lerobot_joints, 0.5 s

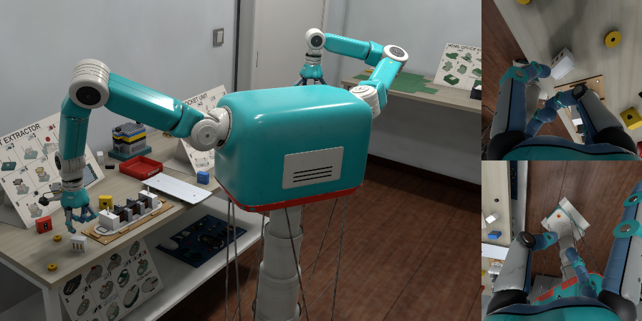R joints 86 77 -55 122 113 -101 -112, 353 -273 359, 0 0 -100, -100 0 0, 19, tips 0 -16 123, 93 0 111, 0 16 123, -96 0 108. L joints -5 123 -55 113 -61 26 44, 175 612 91, 0 -1 -100, 55 84 -1, 0, tips 0 -18 99, 28 0 123, 0 -19 87, -28 0 123. Torso joints 493. Base. Camera -1192 727 912, 82 -39 -41, -41 -91 4
{"right_j1.pos": 86.2, "right_j2.pos": 77.0, "right_j3.pos": -55.5, "right_j4.pos": 122.1, "right_j5.pos": 112.5, "right_j6.pos": -101.2, "right_j7.pos": -112.3, "right_grip.pos": 15, "right_thumb_x.pos": 0.0, "right_thumb_y.pos": -16.1, "right_thumb_z.pos": 123.1, "right_index_x.pos": 93.1, "right_index_y.pos": 0.0, "right_index_z.pos": 111.3, "right_middle_x.pos": 0.0, "right_middle_y.pos": 16.1, "right_middle_z.pos": 123.0, "right_ring_x.pos": -96.3, "right_ring_y.pos": 0.0, "right_ring_z.pos": 108.3, "left_j1.pos": -5.3, "left_j2.pos": 122.7, "left_j3.pos": -55.4, "left_j4.pos": 112.9, "left_j5.pos": -61.4, "left_j6.pos": 26.3, "left_j7.pos": 43.7, "left_grip.pos": 0, "left_thumb_x.pos": 0.0, "left_thumb_y.pos": -17.8, "left_thumb_z.pos": 98.7, "left_index_x.pos": 27.8, "left_index_y.pos": 0.0, "left_index_z.pos": 122.7, "left_middle_x.pos": 0.0, "left_middle_y.pos": -18.9, "left_middle_z.pos": 87.2, "left_ring_x.pos": -28.2, "left_ring_y.pos": 0.0, "left_ring_z.pos": 122.7, "t1.pos": 492.7, "forward.pos": 0.0, "left.pos": 0.0, "turn_left.pos": 0.0}

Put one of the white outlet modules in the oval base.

{"right_j1.pos": 86.1, "right_j2.pos": 77.2, "right_j3.pos": -55.5, "right_j4.pos": 122.2, "right_j5.pos": 112.5, "right_j6.pos": -101.1, "right_j7.pos": -112.4, "right_grip.pos": 15, "right_thumb_x.pos": 0.0, "right_thumb_y.pos": -16.2, "right_thumb_z.pos": 123.1, "right_index_x.pos": 96.4, "right_index_y.pos": 0.0, "right_index_z.pos": 108.1, "right_middle_x.pos": 0.0, "right_middle_y.pos": 15.9, "right_middle_z.pos": 123.1, "right_ring_x.pos": -95.9, "right_ring_y.pos": 0.0, "right_ring_z.pos": 108.8, "left_j1.pos": -10.1, "left_j2.pos": 117.4, "left_j3.pos": -51.2, "left_j4.pos": 111.4, "left_j5.pos": -74.0, "left_j6.pos": 25.1, "left_j7.pos": 54.4, "left_grip.pos": 0, "left_thumb_x.pos": 0.0, "left_thumb_y.pos": -21.8, "left_thumb_z.pos": 89.7, "left_index_x.pos": 27.1, "left_index_y.pos": 0.0, "left_index_z.pos": 122.0, "left_middle_x.pos": 0.0, "left_middle_y.pos": -19.3, "left_middle_z.pos": 90.8, "left_ring_x.pos": -28.0, "left_ring_y.pos": 0.0, "left_ring_z.pos": 122.8, "t1.pos": 492.7, "forward.pos": 0.0, "left.pos": 0.0, "turn_left.pos": 0.0}
